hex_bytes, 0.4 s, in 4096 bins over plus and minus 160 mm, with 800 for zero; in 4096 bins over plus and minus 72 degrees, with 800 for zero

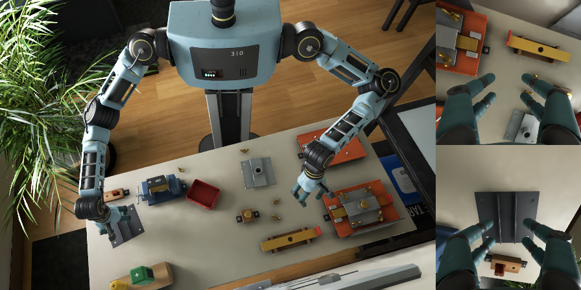R -445 1085 223, 1 100 0, -89 1 -47, 47, tips 19 -32 131, 19 31 131, -19 31 131, -19 -31 131. L 237 1014 287, 1 96 -28, -88 -12 -46, 41, tips 19 29 131, 19 -29 131, -19 -29 131, -19 29 131. Base. Camera 1138, -6 90 44, 100 7 0

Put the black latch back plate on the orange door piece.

80080080080080080094A8008008008008008008008008008008008007FE7FE7FB8097FE8009FD800800800800800800800800800800800800800800800
